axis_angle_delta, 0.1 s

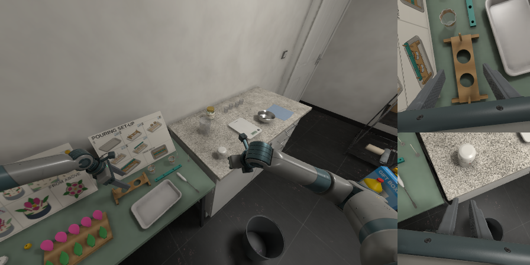R 536 -226 1050, 46 2 -89, 2 -100 -1, 24. L 582 343 942, 18 -30 -94, -86 -51 0, 84. Base. Head -6 41. Camera 139 -8 1637, 75 -8 -66, -10 -100 0

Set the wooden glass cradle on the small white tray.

right position: 0.0 0.0 0.0; rotation: 0.99 0.11 0.01 0.1
left position: 0.0 0.1 -0.1
base: 0.0 0.0 0.0
